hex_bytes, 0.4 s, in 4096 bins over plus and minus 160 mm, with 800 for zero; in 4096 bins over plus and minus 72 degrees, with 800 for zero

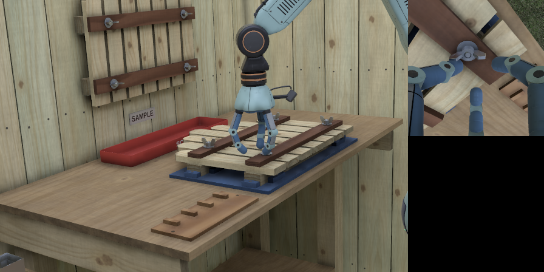R 104 377 1394, 1 100 0, -37 0 -93, 43, tips 0 -27 146, 27 15 147, -27 16 147. Base. Camera 467, -1 24 97, 100 6 0

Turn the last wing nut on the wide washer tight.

9AF88380C800800800AC88007D9806800800800800800800800800800
